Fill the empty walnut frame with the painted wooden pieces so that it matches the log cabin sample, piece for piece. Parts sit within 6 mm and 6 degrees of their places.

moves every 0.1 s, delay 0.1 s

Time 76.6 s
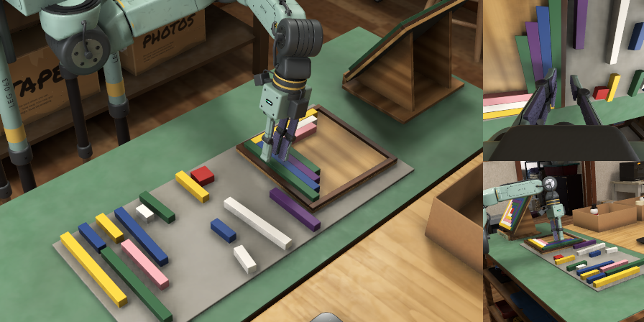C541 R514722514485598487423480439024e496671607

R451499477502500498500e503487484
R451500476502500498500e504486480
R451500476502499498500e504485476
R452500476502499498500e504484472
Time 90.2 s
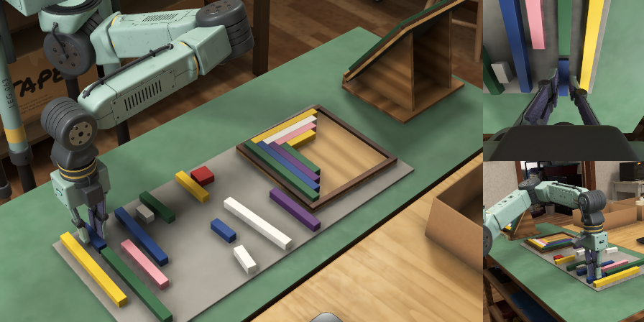C541 R433730470500600500423500436017e495665536

R504476502e499488508
R512478506500500501500e503492516
R525485513499500502500e510500529
R538491520499500502500e516506543
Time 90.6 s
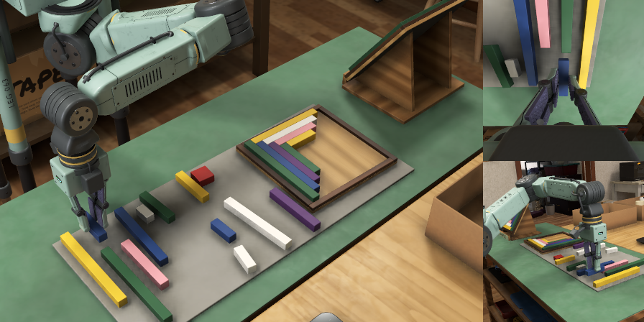C541 R435722471500600499423500436017e495661539

R546495525498501503500e517511553
R549497527498501503500
R550499527498500502500
R549500526499500502500
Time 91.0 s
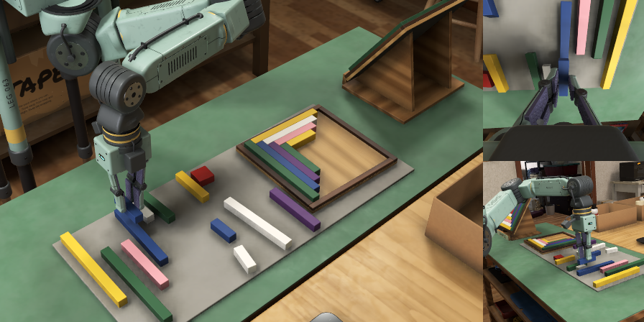C541 R453719480496600496423494437017e502665560

R549500526499501502500e504515549
R549500526498501502500e500514547
R549500526498500502500e498515544
R549500526498500502500e496515539
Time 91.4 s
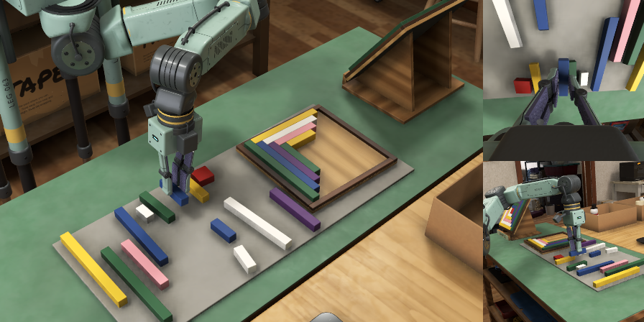C541 R474719491492599493423490437017e504672581

R548500526498500502500e495515535
R548500526498501502500e494514532
R550500527498501502500e494513526
R550500527499500503500e494510522
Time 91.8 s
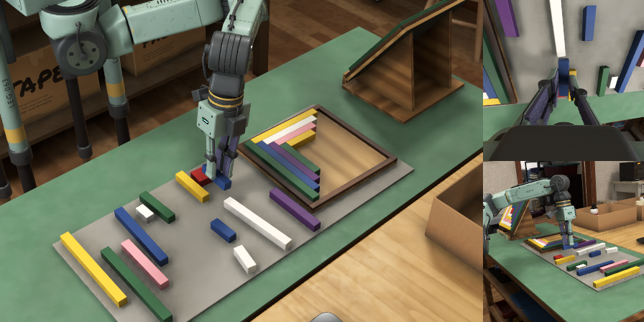C541 R494719502488599490423485438017e502679596

R549500526499500502500e495509517
R548500525498500502500e495508515
R549500526498500502500e496508512
R549502526498500502500e497504508
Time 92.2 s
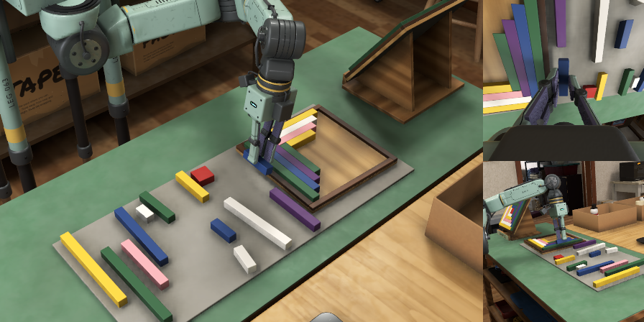C541 R514719513484598488423480439017e500683604

R545503524498501502500e497491505
R540504521e498489502
R531503517499500501500e500494499
R522503511
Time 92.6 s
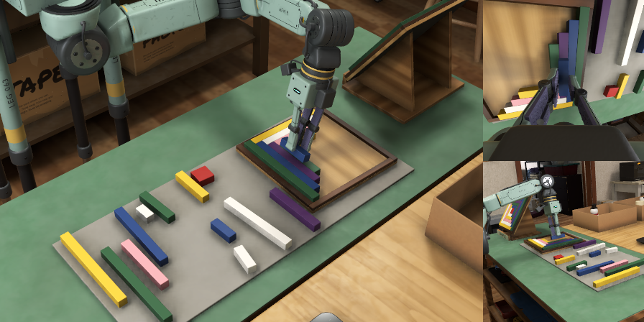C541 R533720523480597485424475440017e499682606

R511502505
R504501502
hold
hold
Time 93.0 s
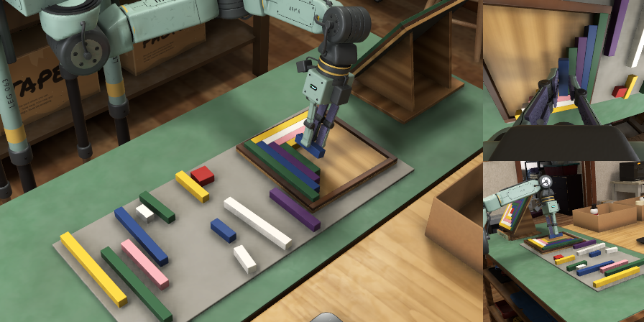C541 R539721526480597484424474440017e499682606

R500500499
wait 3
R500506500
R500512500
R500515500
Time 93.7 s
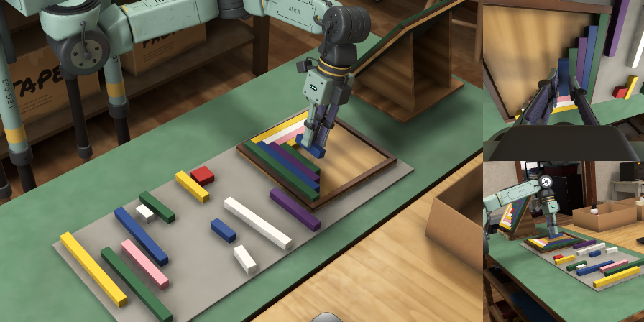C541 R539723526480597484424474440017e499684606

R500512500
R499509502
R498505503
R498502502
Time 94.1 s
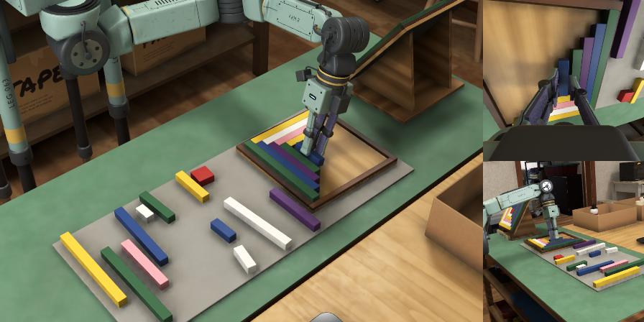C541 R539727526480597484424474440017e499686607

R499500501499500500510
R500500500499500500507
hold
hold
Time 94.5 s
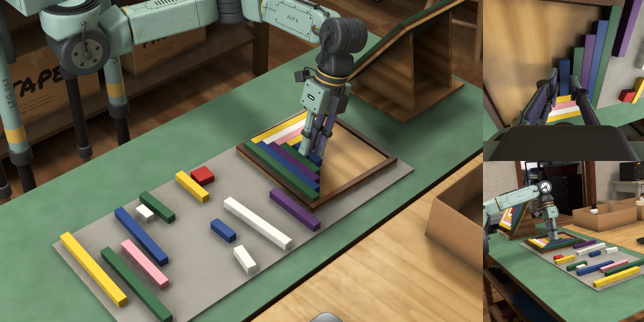C541 R539728527480597484424474441024e498687608

R499500499
R496500497
R493500495e500497500
R494500496
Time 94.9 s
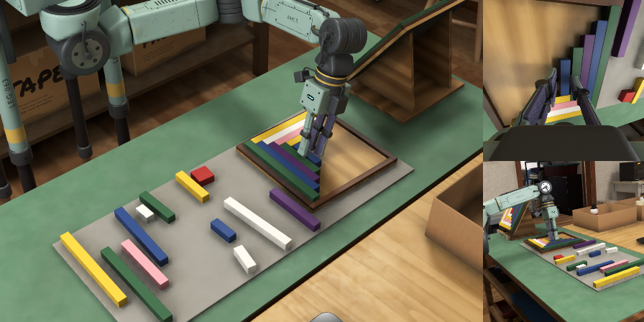C541 R538728526480597484424474441024e498687608

hold
R501500500
R503498502
R505491504
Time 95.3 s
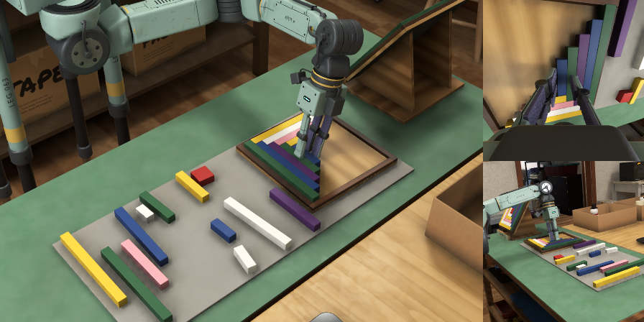C541 R537728525480597484424474441024e498686608

R504485504
R492486497501500500500
R476492488501499499500e499494501
R462496480501499499500e498492502
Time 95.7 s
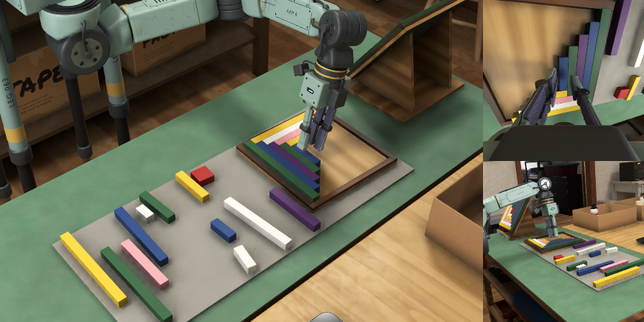C541 R537723526480597484424474440024e498684608

R454497477501498499500
R449498474502498499500
R448499474501498499500e502494494
R447500473501498499500e503492491
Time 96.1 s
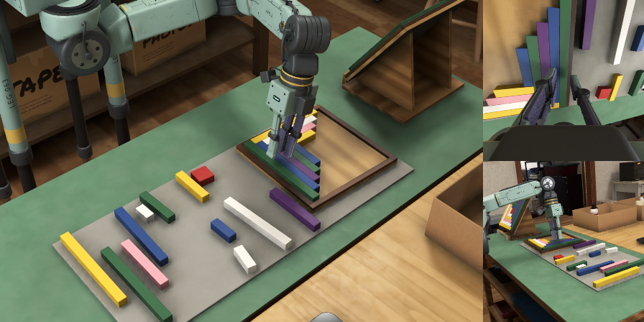C541 R519722517483597485425477438024e498682608

R449500475501498499500e504491487
R448500473501499499500e506491482
R450500474501499499500e507490477
R448500473501498499500e507487473
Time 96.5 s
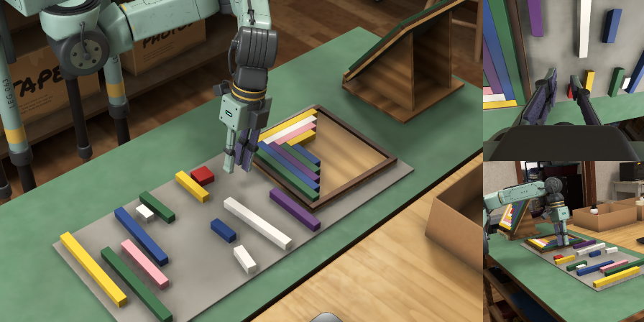C541 R498722506485598487426480436024e499678603

R449501474501498499500e506485470
R450502475501498499500
R450504475501498499500
R456506477501498499500
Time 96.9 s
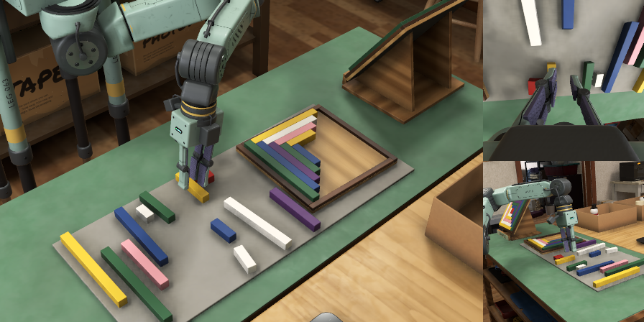C541 R476722495488599489427484433024e502671590

R462508480e502491465
R474507486500499500500e500492476
R483505492
R493503496500500500500
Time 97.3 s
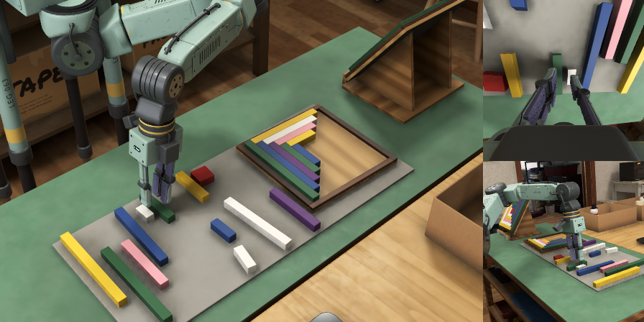C541 R460725487490599490428486432024e503667576

R498501499
R500500500
hold
hold
